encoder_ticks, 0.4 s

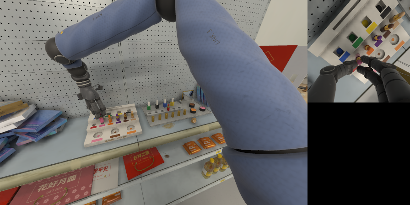R joints 133 1 -120 94 -66 43 -43, 706 123 106, -4 -11 -99, -76 -65 10, 1, tips 0 -14 176, 15 14 178, -15 5 175. Torso joints 527. Base. Head -18 28. Camera 143 -30 451, 84 -27 -47, -31 -95 0
3564,2056,687,3113,1292,2541,1560,1,0,-14,176,15,14,178,-15,5,175,527,0,0,2048,1842,2366

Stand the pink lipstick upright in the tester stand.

3562,2058,687,3114,1294,2537,1561,0,0,-7,173,15,1,173,-15,5,175,527,0,0,2048,1843,2366
